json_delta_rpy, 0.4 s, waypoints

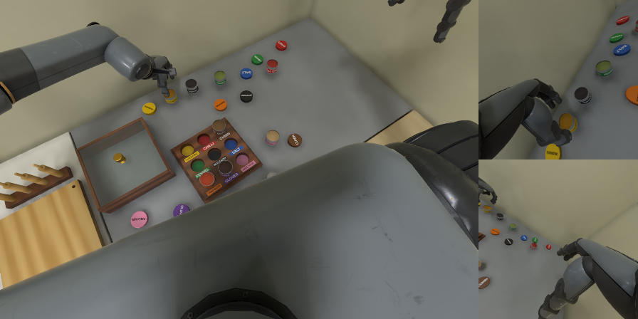R 338 -503 403, 0 0 -100, 100 0 0, 96, tips 17 -13 122, 29 106 123, 6 107 125, -13 40 67. L 651 12 116, 0 0 -100, -94 35 0, 56, tips 17 -10 123, 27 -83 125, 6 -83 125, -13 -40 67. Base. Head -23 69. Camera 102 -22 670, 33 -14 -93, -39 -92 0

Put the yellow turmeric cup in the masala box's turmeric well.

{"right": {"position": {"x": -0.1, "y": -0.4, "z": -0.3}, "thumb": {"thumb_x": 0.0, "thumb_y": 0.3, "thumb_z": 0.1}, "ring": {"ring_x": 0.1, "ring_y": -0.1, "ring_z": 0.2}}, "left": {"position": {"x": 22.0, "y": 13.0, "z": -23.3}, "rotation": {"roll": 0.0, "pitch": -0.3, "yaw": 0.2}, "thumb": {"thumb_x": 0.1, "thumb_y": -0.1, "thumb_z": 0.0}, "index": {"index_x": 0.4, "index_y": -0.3, "index_z": 0.0}, "middle": {"middle_x": 0.0, "middle_y": -0.2, "middle_z": 0.0}, "ring": {"ring_x": -0.1, "ring_y": -0.3, "ring_z": -0.7}}}
